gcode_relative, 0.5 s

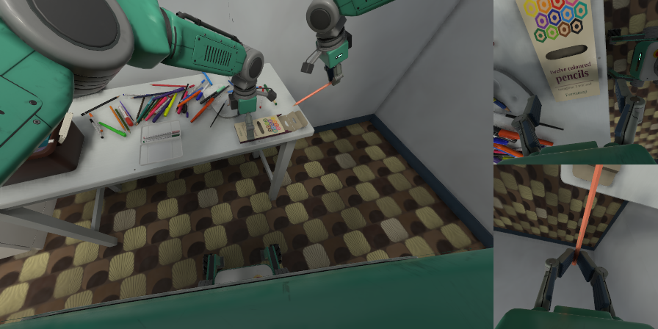R 612 -358 163, 7 -47 -88, 99 16 0, 7. L 569 -66 42, 0 0 -100, -99 -16 0, 109. Base. Camera 114 -12 505, 53 -7 -84, -13 -99 0

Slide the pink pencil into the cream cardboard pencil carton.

T1 G91 G1 X0.0 Y0.0 Z0.0 A0.0 B0.0 C0.0 S4.9
T2 G91 G1 X2.2 Y0.8 Z-31.0 A0.0 B-0.2 C0.0 S103.8
